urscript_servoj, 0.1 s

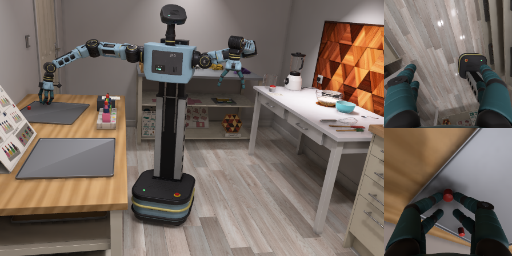R joints 62 101 -96 60 116 -53 -104, 264 -754 865, 17 -11 -98, 55 83 0, 17, tips 18 -16 131, 19 17 131, -19 17 131, -19 -17 131. L joints 0 108 15 106 112 -99 110, 388 418 1124, 0 0 -100, 0 -100 0, 112, tips 19 66 131, 19 -66 131, -19 -66 131, -19 66 131. Torso joints 707. Base. Camera 2159 450 1482, -94 -12 -33, -15 99 7
servoj([1.0880, 1.7544, -1.6749, 1.0528, 2.0173, -0.9203, -1.8120]) # right
rq_move(217) # right
set_thumb([0.018, -0.016, 0.131]) # right
set_index([0.019, 0.017, 0.131]) # right
set_middle([-0.019, 0.017, 0.131]) # right
set_ring([-0.019, -0.017, 0.131]) # right
servoj([0.0044, 1.8843, 0.2582, 1.8427, 1.9483, -1.7277, 1.9138]) # left
rq_move(0) # left
set_thumb([0.019, 0.066, 0.131]) # left
set_index([0.019, -0.066, 0.131]) # left
set_middle([-0.019, -0.066, 0.131]) # left
set_ring([-0.019, 0.066, 0.131]) # left
set_torso([0.707])
set_base([0.000, 0.000, 0.0000])

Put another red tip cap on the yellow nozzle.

servoj([1.0881, 1.7554, -1.6750, 1.0537, 2.0176, -0.9200, -1.8122]) # right
rq_move(237) # right
set_thumb([0.018, -0.011, 0.129]) # right
set_index([0.019, 0.008, 0.128]) # right
set_middle([-0.019, 0.009, 0.128]) # right
set_ring([-0.019, -0.008, 0.128]) # right
servoj([0.0063, 1.8831, 0.2576, 1.8435, 1.9477, -1.7285, 1.9142]) # left
set_base([0.000, 0.000, -0.0002])
